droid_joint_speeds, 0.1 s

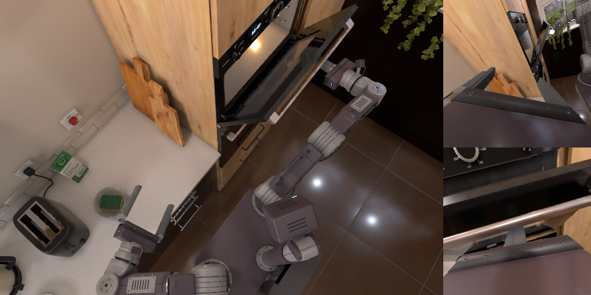R joints 100 36 64 80 89 -101, 238 -672 533, 97 -15 -16, -15 -99 0, 0. L joints 40 -8 112 75 107 33, 332 103 596, 33 -93 -18, -77 -16 -62, 110. Torso joints 795. Camera 41 129 1554, 23 -28 -93, -79 -61 -1

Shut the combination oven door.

[-0.40, -0.06, -0.43, -0.09, -0.30, 0.58, 1.00, 0.00, 0.00, 0.00, 0.00, 0.00, 0.00, 0.00, 0.000]
